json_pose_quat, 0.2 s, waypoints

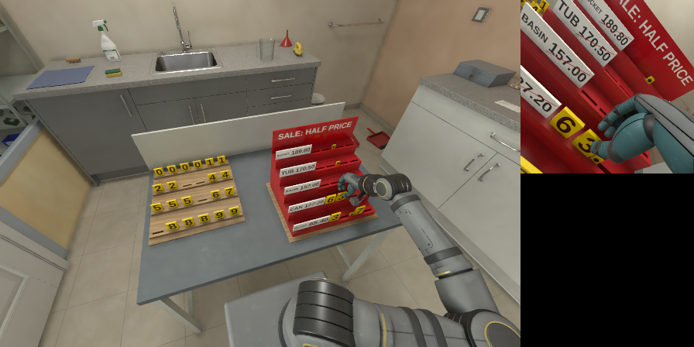R 387 -286 123, 15 -1 -99, 99 -4 15, 16, tips 12 25 105, 18 54 106, 3 54 105. Base. Head -17 46. Camera 16 135 702, 67 -20 -72, -28 -96 0
{"arm": {"position": [0.387, -0.286, 0.123], "rotation": [0.055, 0.720, 0.690, 0.048], "gripper": 0.016, "thumb": [0.012, 0.025, 0.105], "index": [0.018, 0.054, 0.106], "middle": [0.003, 0.054, 0.105]}, "base": [0.000, 0.000, 0.000], "head": [-0.288, 0.799]}

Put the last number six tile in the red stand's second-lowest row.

{"arm": {"position": [0.393, -0.255, 0.143], "gripper": 0.017, "thumb": [0.013, 0.024, 0.105], "middle": [0.003, 0.053, 0.105]}, "head": [-0.290, 0.799]}
